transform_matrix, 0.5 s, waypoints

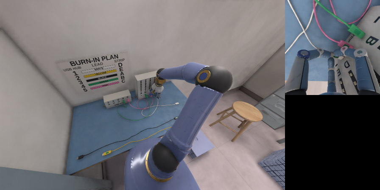R 496 -188 826, 22 -2 -98, 98 -1 22, 12, tips 0 -13 132, 14 3 133, -14 4 133. Base. Camera 13 122 1419, 64 -25 -73, -37 -93 0
matrix: 0.014 0.976 0.218 0.496 1.000 -0.010 -0.022 -0.188 -0.019 0.218 -0.976 0.826; gripper: 0.012; thumb: 0.000 -0.013 0.132; index: 0.014 0.003 0.133; middle: -0.014 0.004 0.133
base: 0.000 0.000 0.000

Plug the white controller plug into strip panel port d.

matrix: 0.014 0.971 0.239 0.505 1.000 -0.008 -0.027 -0.188 -0.024 0.239 -0.971 0.827; gripper: 0.000; thumb: 0.000 -0.006 0.127; index: -0.001 0.000 0.123; middle: 0.001 0.000 0.123
